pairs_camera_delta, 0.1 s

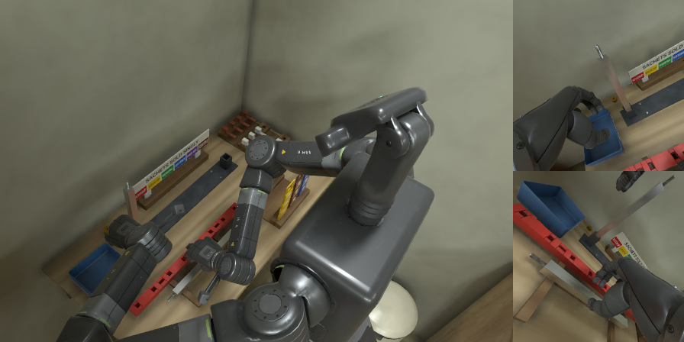R -167 267 1175, -15 41 90, -77 -62 16, 29, tips 15 25 124, 24 69 125, 6 68 125, -10 40 66, -22 39 60. L -319 174 1041, -12 48 87, 78 58 -21, 35, tips 15 -22 124, 24 -72 126, 7 -72 125, -10 -40 66, -21 -39 59. Base. Camera 1127, 11 -66 -74

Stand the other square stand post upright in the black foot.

R: position x=-2 y=+12 z=+15 rotation rx=+0.2 ry=+0.2 rz=+0.3 thumb thumb_x=+0 thumb_y=+0 thumb_z=+0 index index_x=+0 index_y=-1 index_z=+0 middle middle_x=+0 middle_y=+0 middle_z=+0 ring ring_x=+0 ring_y=+0 ring_z=+1 little little_x=+0 little_y=+0 little_z=+0 | L: position x=+0 y=+0 z=+0 thumb thumb_x=+0 thumb_y=+1 thumb_z=+0 index index_x=+0 index_y=+0 index_z=+0 middle middle_x=+0 middle_y=+0 middle_z=+0 ring ring_x=+0 ring_y=+0 ring_z=+0 little little_x=+0 little_y=+0 little_z=+0 | base forward=+0 left=+0 turn_left=+0.0
